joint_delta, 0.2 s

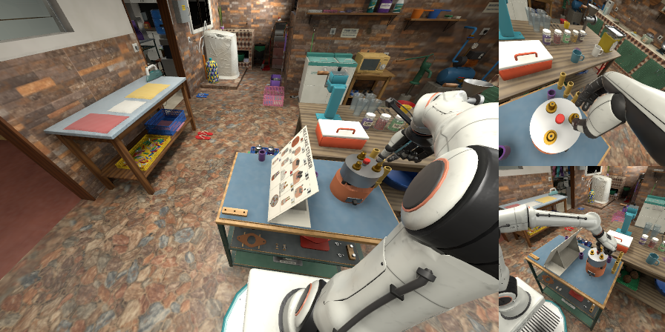R joints 32 6 98 -23 50 25, 593 -320 278, 14 16 -98, 49 -87 -7, 29, tips 22 41 176, 34 92 178, 9 92 178, -14 57 94, -30 55 85. Torso joints 420. Base. Camera 22 166 730, 70 9 -71, 13 -99 0

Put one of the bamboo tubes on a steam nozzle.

R488530444465525510522t500488500i500511500m500512500r500499500l500500500 B500500500
